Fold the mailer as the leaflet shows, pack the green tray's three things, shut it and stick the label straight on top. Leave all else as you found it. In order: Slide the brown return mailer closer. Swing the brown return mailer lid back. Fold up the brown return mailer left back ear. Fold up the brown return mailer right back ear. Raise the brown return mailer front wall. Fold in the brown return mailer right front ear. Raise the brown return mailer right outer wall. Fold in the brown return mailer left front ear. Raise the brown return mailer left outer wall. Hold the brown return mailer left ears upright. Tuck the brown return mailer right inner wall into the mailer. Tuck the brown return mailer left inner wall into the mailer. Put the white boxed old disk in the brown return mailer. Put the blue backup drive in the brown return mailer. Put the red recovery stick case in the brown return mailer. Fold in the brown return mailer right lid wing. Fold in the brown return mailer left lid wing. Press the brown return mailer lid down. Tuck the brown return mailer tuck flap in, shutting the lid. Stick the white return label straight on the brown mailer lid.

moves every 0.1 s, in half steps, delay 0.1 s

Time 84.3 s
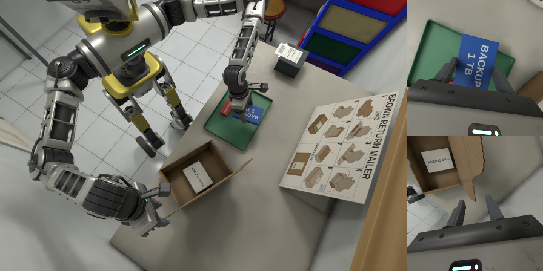C569 R478651252533593486550470419044e403638283 L550689348538591484462500407076e550622425

L435486402500532500500e479492417
L434494399500534500500e473500413
L434494399500532500500e468502416
L429494402498530501500e464502418
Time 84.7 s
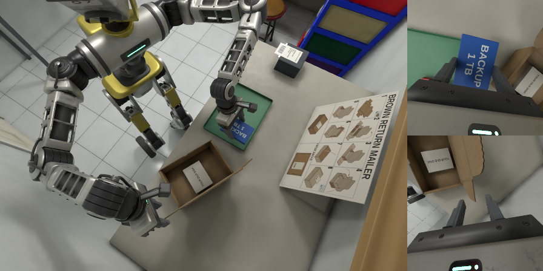C569 R478651252533593486550470419044e403638283 L537685327533591477442501418076e545620408

L426496405498530499500
L423496408498528499500
L420498412500526500500
L417500415500524500500
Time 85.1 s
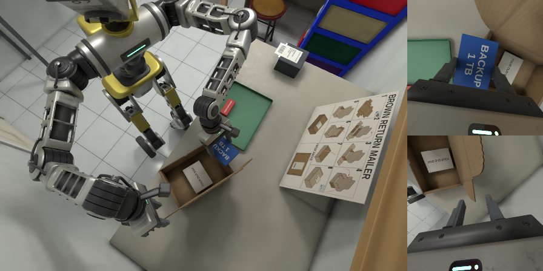C569 R477651252533593486550470419044e403638283 L520685307527591470426500432076e536621390

L416504417498522499500
L424514426498518499500
L436528440498516499500
L461550463
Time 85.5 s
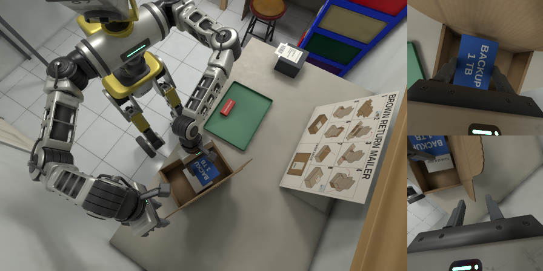C569 R477651252533593486550470419044e403638283 L503687290523591466417500444076e523625375

L487564486500504500500
L501558498
L504544501
L500534500
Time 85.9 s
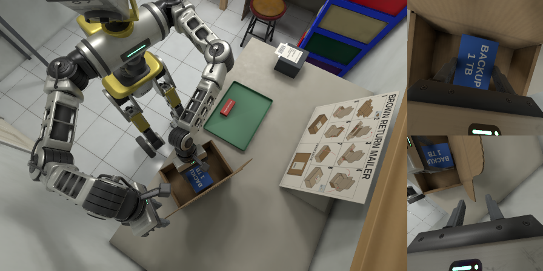C569 R478651252533593486550470419044e403638283 L500699287522591466415500447076e518633370

L499530502500500500512
L500516500
L502506501
hold
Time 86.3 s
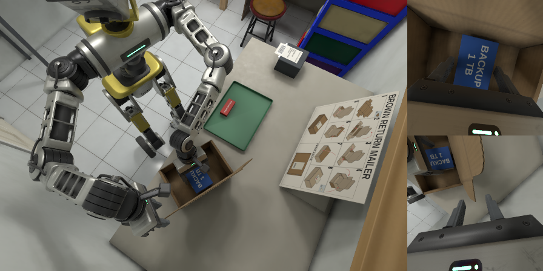C569 R477651252533593486550470419044e403638283 L500704287522591465415500447088e517636370

hold
hold
L496466507
L495430515
L509412528500506500500
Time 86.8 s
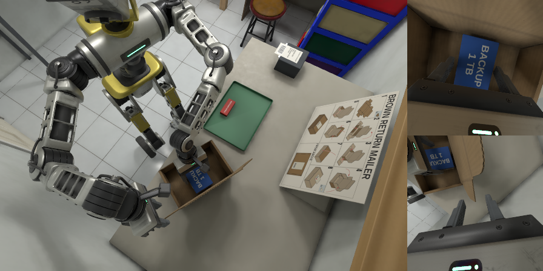C569 R478651252533593486550470419044e403638283 L500702288522591466415500447088e518635370

L527418543500514500460e549444548
L558446559500524500500e571460571
L581476572499530502500e586484592
L591496579501536502500e586500604
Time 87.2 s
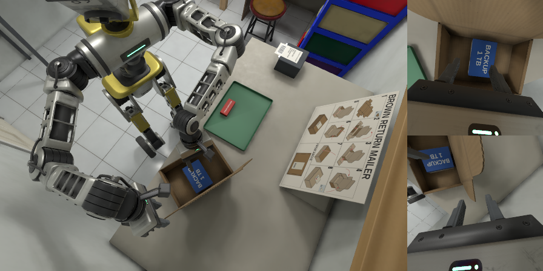C569 R477651252533593486550470419044e403638283 L506685296519591463410500456050e528624380

L588498584502538501500
L575502593500540500500
L559508603500542500500
L546514612500544500500
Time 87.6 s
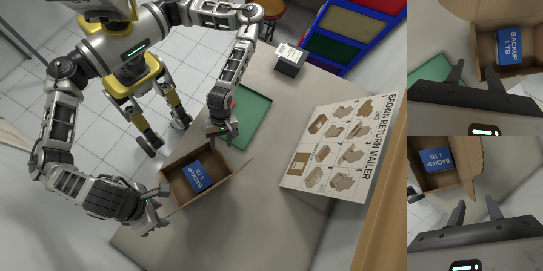C569 R477651252533593486550470419044e403638283 L524685314507591460402500482048e545625404

L532518618502546501500
L523518619502546499500
L521520621502546499500
L520522623502546501500
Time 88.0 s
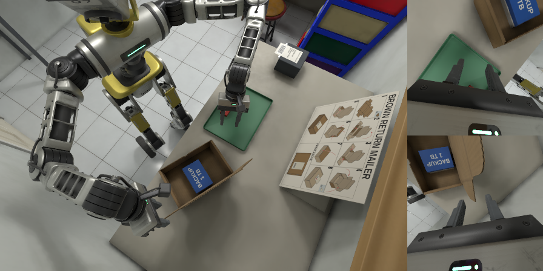C569 R478651252533593486550470419044e403638283 L531688339494591459401500515048e552630431

L519520620500544500500
L515516605500538500500
L511514583502532501500
L507510546502518501500
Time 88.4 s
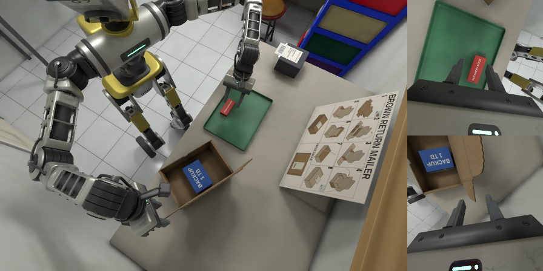C569 R477651252533593486550470419044e403638283 L535692363482591463410500544048e548636456

L504504516502506501500
hold
hold
L493526490
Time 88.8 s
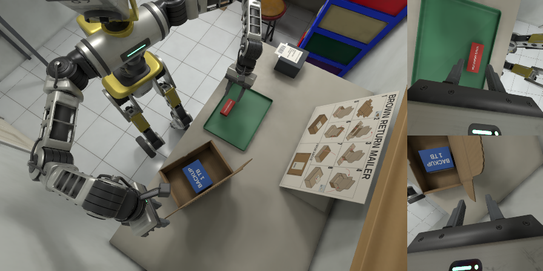C569 R477651252533593486550470419044e403638283 L536693369479591465414500552048e547637460

L487552481501500498497e509506476
L487558481e509502476
L491548489e507506483
L495540494500500500500
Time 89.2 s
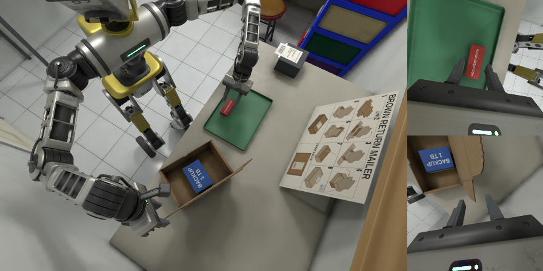C569 R477651252533593486550470419044e403638283 L534701366479592466415500552045e548638456

L499534498
L500520500
hold
hold
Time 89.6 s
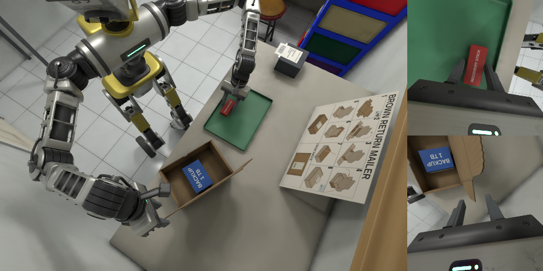C569 R478651252533593486550470419044e403638283 L533708366479592466415500552045e549640454

L500500500500500500496
hold
L500500500500500500496
L500500500500500500496
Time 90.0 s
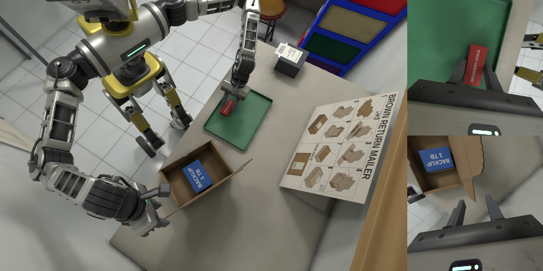C569 R477651252533593486550470419044e403638283 L533708366479592466415500552041e549640454

hold
L500500500500500500496
hold
L500500500500500500496
hold
L500500500500500500496
L500496500500500500505
L500482500
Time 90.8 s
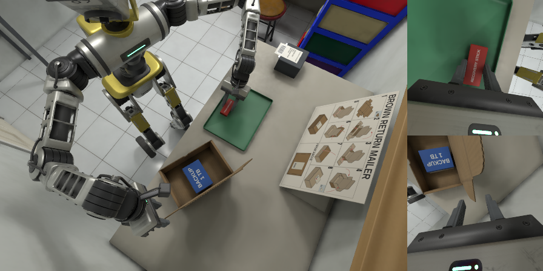C569 R477651252533593486550470419044e403638283 L533708366479592466415500552035e549640454

L500466500
L500458500
L500460500
L500476500
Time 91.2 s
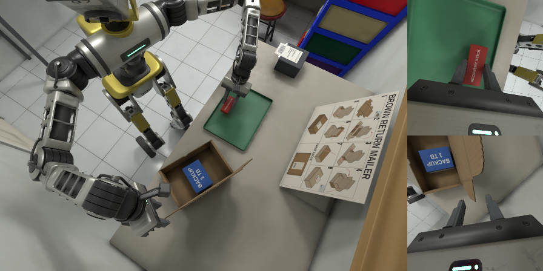C569 R477651252533593486550470419044e403638283 L533701366479592466415500552035e548638456

hold
L500500500
hold
L500494500
L500468500
L498442491500498500500
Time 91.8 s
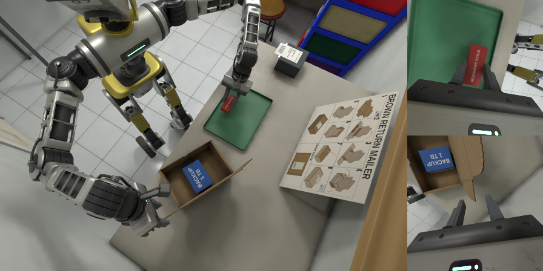C569 R477651252533593486550470419044e403638283 L533699366479592466415500552035e548637456

L496438457500484500500
L490452420499470502500e516468430
L490472393500460500500
L489486382498454499500
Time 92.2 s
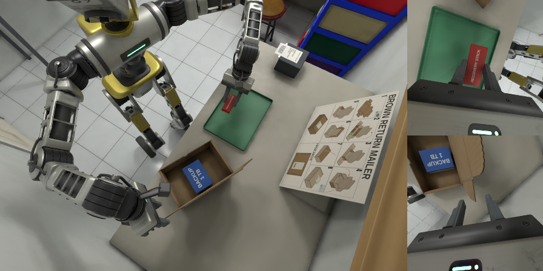C569 R477651252533593486550470419044e403638283 L532687357483591464409499542035e550633449

L487494380498452499500
L487496381498452499500
L480496384500452500500
L471498385500454500500e467476378
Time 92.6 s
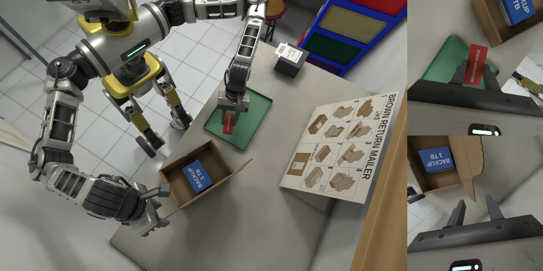C569 R478651252533593486550470419044e403638283 L530685332496592460400500510035e551628424

L459498390498456499500
L447498397498458499500
L434500406498460499500
L423502413498464499500
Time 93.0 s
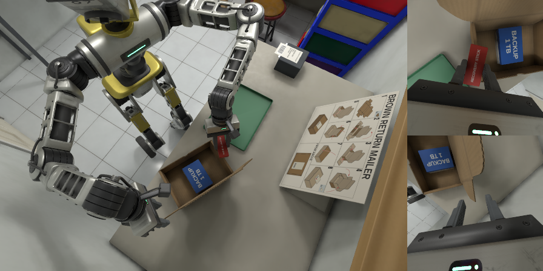C569 R477651252533593486550470419044e403638283 L521685309509592461403500477035e541624398

L418504418500466500500
L422508425500468500500
L443530446500476500500
L467552470498486499500
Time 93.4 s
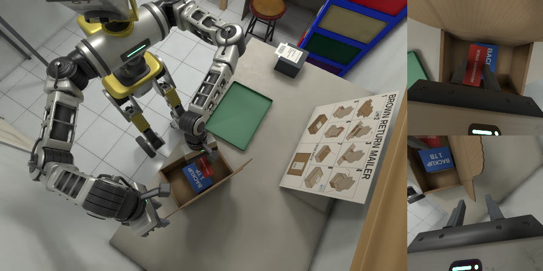C569 R477651252533593486550470419044e403638283 L505686291519592464412500453035e524625376

L489554488
L497544497
L500534500500500500500
L502530501500500500513
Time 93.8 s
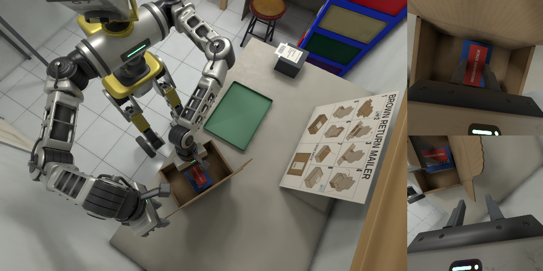C569 R478651252533593486550470419044e403638283 L500696287521591465415500448035e518631371

L502518501
L500506500
hold
hold
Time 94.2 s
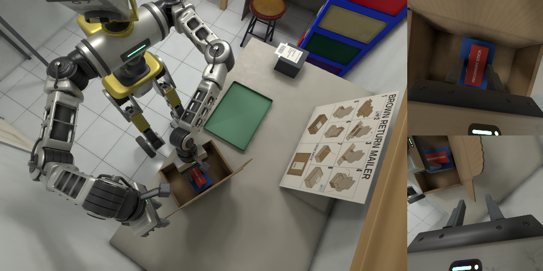C569 R477651252533593486550470419044e403638283 L500700287521591465415500448048e518633370

hold
L498468506
L497436512501502498500
L510414522502516494500
L527412529504534493496
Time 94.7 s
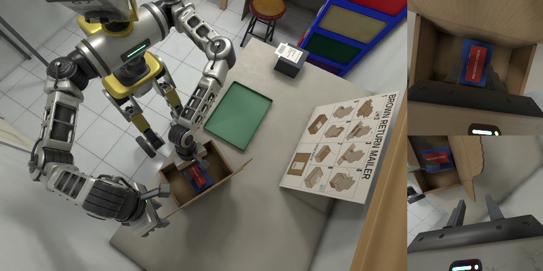C569 R477651252533593486550470419044e403638283 L500693288521591465414500448048e519629372

L549420531505548489500
L559432532506556487500
L561440533506558485500
L563440533506560485500
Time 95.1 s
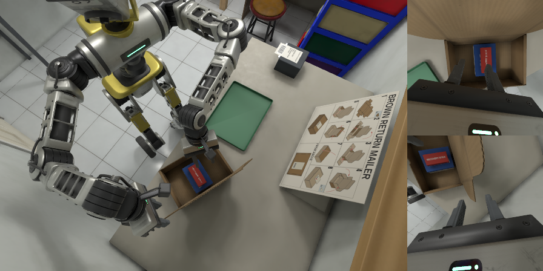C569 R477651252533593486550470419044e403638283 L509676295517591462403508478044e529621382

L563440533506560485500
L564442531507560483500
L561446520505560483500
L562450503505560485500
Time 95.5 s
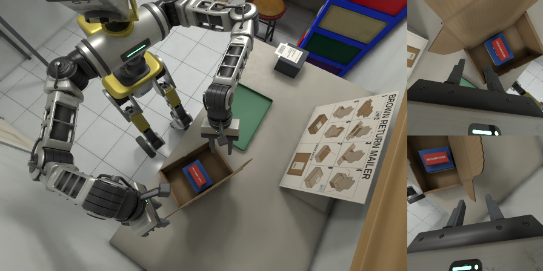C569 R477651252533593486550470419044e403638283 L522664302510591460404519521044e537618393

L562458481506560485500
L561464462507560483500
L553472455506554485500
L543478459503544488500
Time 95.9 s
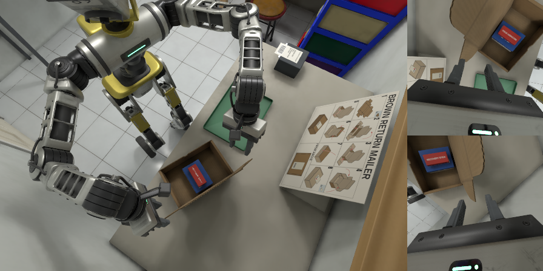C569 R478651252533593486550470419044e403638283 L535654299502592461425527560044e535618391

L526488474502526492500
L512496489
hold
L500500500498500499500
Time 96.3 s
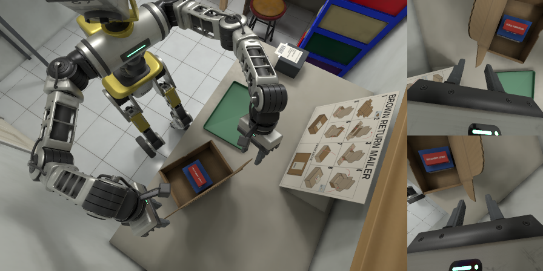C569 R477651252533593486550470419044e403638283 L541651293499593463441529575044e527618382

L500500500
hold
R500504500 L500502500
R502522499 L501522498500498500500
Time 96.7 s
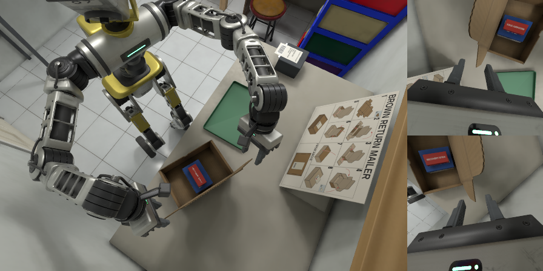C569 R477651252533593486550470419044e403638283 L541651293499593462441530575044e528618382

R504544495 L502544499499494502500
R504554493502498501500 L503556497501494502500
R503554497 L502554499
R498544508502498501500 L494544507502498501500
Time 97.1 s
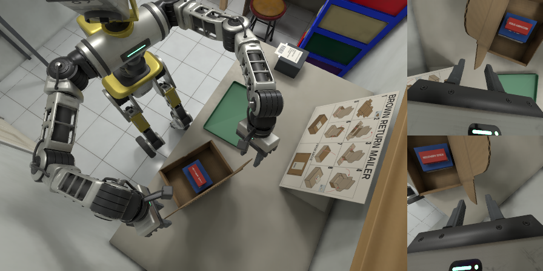C569 R478659251533594487551471419044e402642283 L542659293499593463438529573044e530622383

R489532517503500503476 L489534517503498503476
R481518530507500504500 L483520530507500504500
R477508537509500505500 L477512537507500504500
R482502526 L484504527505500504500
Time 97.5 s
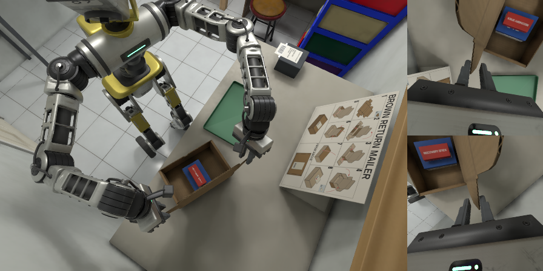C569 R476666255531594490552474418020e398646283 L539666296498594465437526573020e534625386

R493500510
L499500502
R500500500501500502480 L500500500500500500480
R500500500
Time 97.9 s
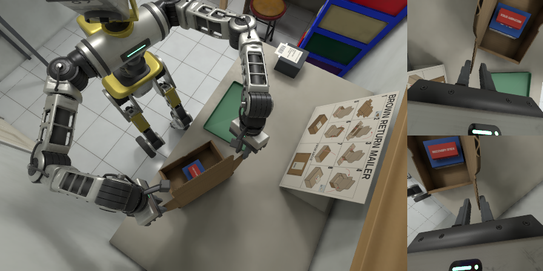C569 R474666258530595492552476418020e396646283 L537667299496594467437523574020e536625389

R500500500500500500500
hold
hold
hold
hold
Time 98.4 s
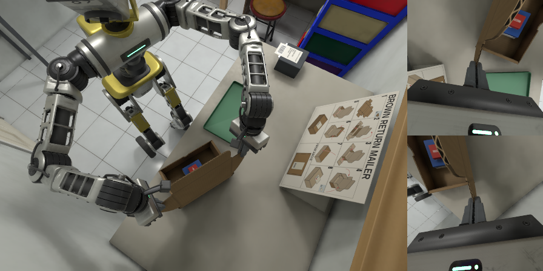C569 R474666258529595492552478418002e397646283 L537667299496595468437523574002e536625389

hold
L499498498
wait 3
R499502510500520494505 L490500505495482503505e511490520
R496506520500542487500 L482502511491462504500
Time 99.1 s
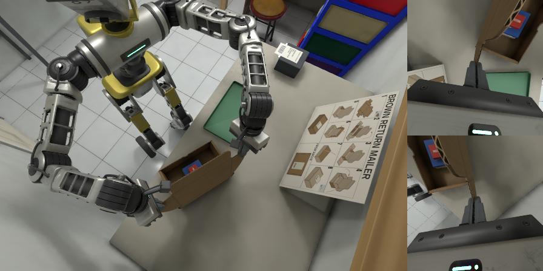C569 R474666258529595492552478418002e397646283 L537667299496595468437523574002e536625388

R494508527500554485500 L477504516488450505500
R495508530502558486500 L475504514490446507500
R500508529505560489500 L474504509495444509500
R503506526509562492500 L476502505499444512500
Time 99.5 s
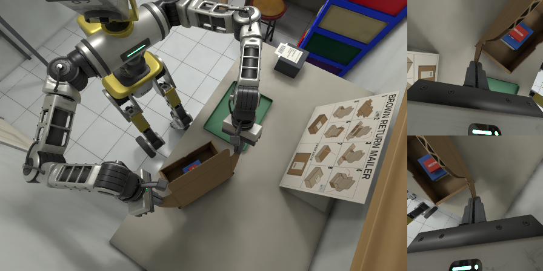C569 R472667262533593481518475405002e390649283 L534668302505592462415524548002e540622395

R507508525512562493500 L474502503500442513500
R509508526512560493500 L475502501500442513500
R509506528512560495505 L473502500500444513500
R511506526512560495500e528488498 L473504498500444513500
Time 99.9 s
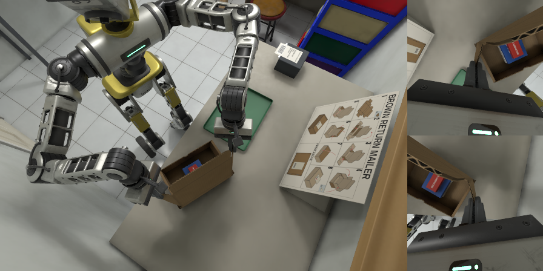C569 R473668267529592474472482406003e393650283 L530668304512593465402516508002e538619394

R513508527512560495500e524472497 L473504498499444512500
R513510527512560493500e521478498 L471506498497444512500
R512514529512560489500e517482499 L471510500492446512500
R510520530508556486500e513492500 L470518504488448511500
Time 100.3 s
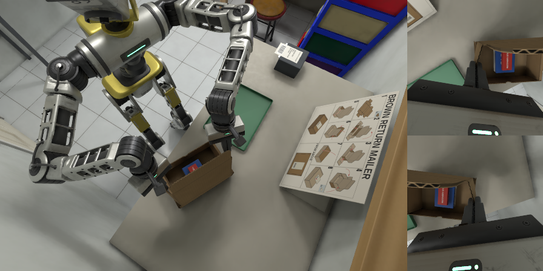C569 R475668271521593470433492426003e397647283 L525669303518593469406507467002e535617390

R502534536495544480500 L471532514479462502500e506492514
R491548537483528474500 L472546525469478491500
R484560535472510475500 L479556529467494484505
R484560527468496482500 L484556527472504481500
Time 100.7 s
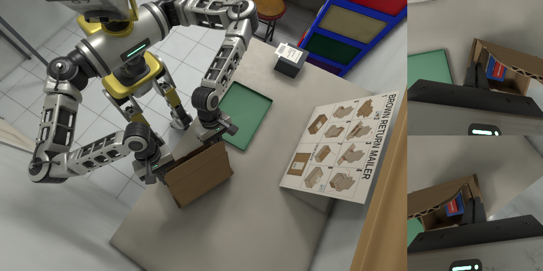C569 R475673278525587458413502451003e395648283 L519674306527587459418498442003e536615393

R490542514479494492500 L492538514485506487500
R496522505
hold
L498504499
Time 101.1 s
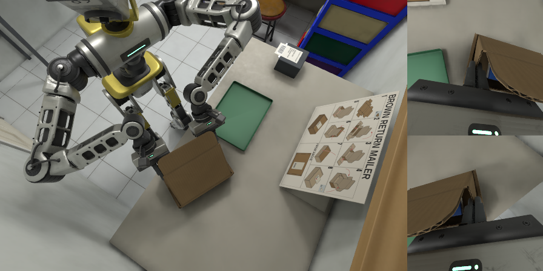C569 R473680282534576445414502449002e389653284 L517681310534577446417498444002e538617396

hold
hold
L499504498502502501516
hold
L500502500
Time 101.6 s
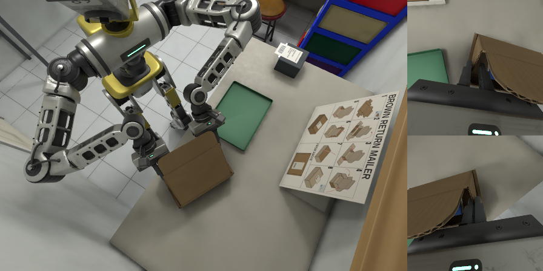C569 R473680282534577445414502449002e389653284 L517681310533577446417498445018e538617396

hold
L498490508
L491474518499498502500
L497468530499496512500
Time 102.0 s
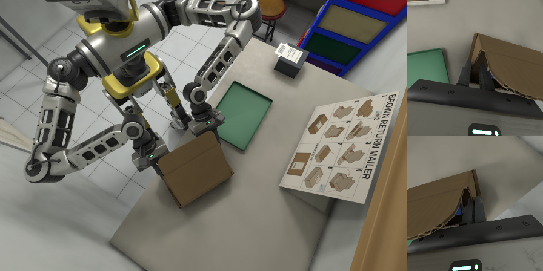C569 R473680282534577446414502449002e389653284 L516679311533578447417498445018e538617396

L518478539499492533500
L536490540498488549540
L542498535497484560540
L534500525497484562540
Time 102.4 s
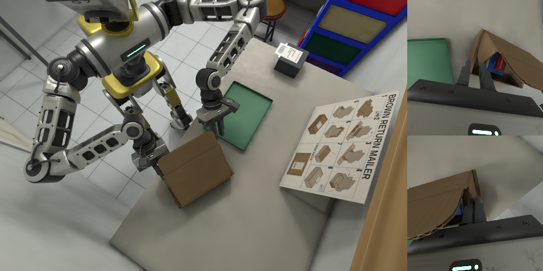C569 R473680282534577446414502449002e389653284 L520675319516583447424476439036e544617408

L522502511497484562540e522538552
L509502498497484562538
L501500490497484562500
L500502487496484563500
